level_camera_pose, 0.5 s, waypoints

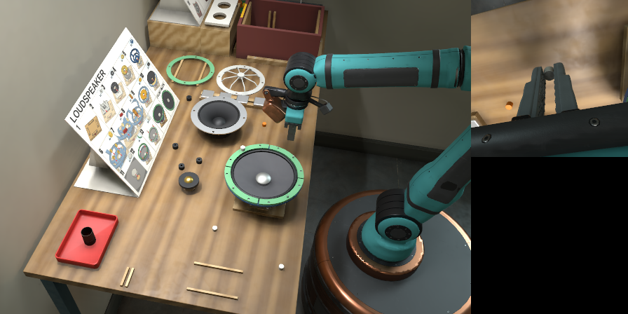R 190 947 975, 0 100 1, -19 1 -98, 12. Base. Camera 1848, 2 73 68, 100 -3 0
R547737494500600501481501402012 B500500500

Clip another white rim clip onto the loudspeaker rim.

R546724469500600500481500402000
